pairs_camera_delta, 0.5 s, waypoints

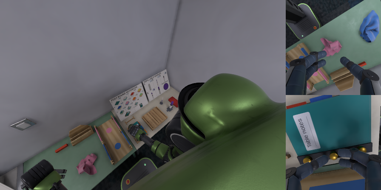R -98 395 984, 0 64 77, 53 65 -55, 19, tips 0 -19 129, 12 18 130, -12 18 130. L -498 469 559, 0 64 77, -100 5 -4, 32, tips 0 25 145, 12 -24 147, -12 -24 147. Base. Head -39 50. Camera 1814, 0 -64 -77

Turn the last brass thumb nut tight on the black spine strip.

R: position x=+1 y=+2 z=+5 rotation rx=-0.1 ry=-0.2 rz=+0.1 grip=-8 thumb thumb_x=+0 thumb_y=+4 thumb_z=+0 index index_x=+0 index_y=-4 index_z=+0 middle middle_x=+0 middle_y=-5 middle_z=+0 | L: position x=+0 y=+0 z=+0 rotation rx=-0.4 ry=+0.0 rz=+0.1 grip=+1 thumb thumb_x=+0 thumb_y=+0 thumb_z=+0 index index_x=+0 index_y=+0 index_z=+0 middle middle_x=+0 middle_y=+0 middle_z=+0 | base forward=+0 left=+0 turn_left=+0.0
